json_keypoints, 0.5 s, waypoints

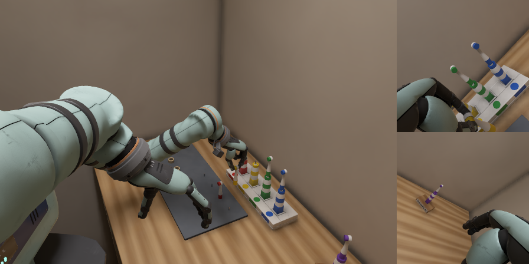R 342 33 1205, 0 0 -100, 100 0 0, 81, tips 13 -10 103, 18 89 104, 3 90 105. L 449 447 977, 0 0 -100, -86 -51 0, 2, tips 13 -29 104, 14 -49 105, 5 -37 57. Base. Camera 423 -310 1586, -10 84 -54, 99 10 -2
{"right": {"points": [342.1, 33.5, 1324.9, 291.4, 33.0, 1205.0, 392.0, 33.1, 1204.7], "thumb": [12.6, -10.3, 103.3], "index": [17.8, 89.0, 104.3], "middle": [3.4, 89.6, 105.3]}, "left": {"points": [448.5, 447.7, 1096.9, 439.5, 441.7, 976.9, 458.1, 452.9, 976.9], "thumb": [12.8, -28.6, 103.8], "index": [13.6, -49.0, 104.8], "middle": [5.4, -37.0, 56.5]}, "base": [0.0, 0.0, 0.000]}

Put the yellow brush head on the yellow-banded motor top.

{"right": {"points": [342.2, 33.5, 1325.1, 291.5, 33.2, 1205.2, 392.1, 33.3, 1204.9]}, "left": {"points": [502.5, 521.1, 1133.8, 494.2, 516.1, 1013.8, 511.5, 526.1, 1013.8], "thumb": [13.9, -41.0, 99.9], "index": [15.5, -36.9, 100.7], "middle": [5.4, -37.5, 53.4]}, "base": [-0.4, -0.1, 0.000]}
